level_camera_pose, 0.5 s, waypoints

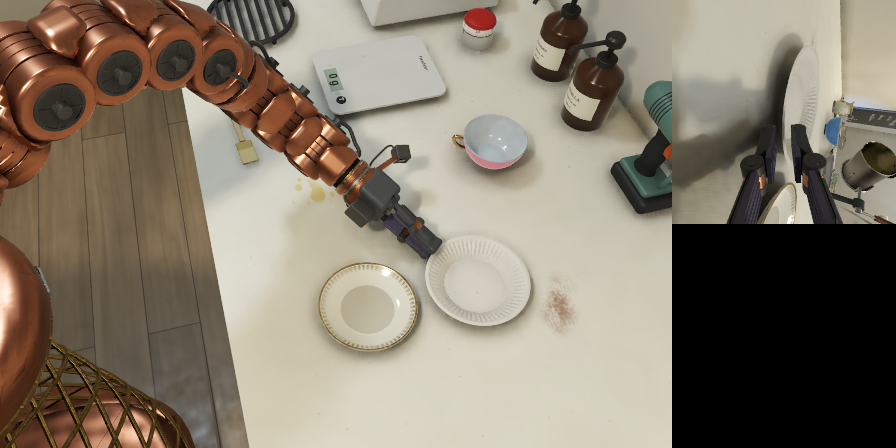R 142 840 550, 75 41 -52, 33 -91 -23, 13. Camera 1628, 0 82 57, 100 -1 0
R535710388575541448533409477013

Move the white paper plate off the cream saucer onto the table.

R528691393561567457555425462065
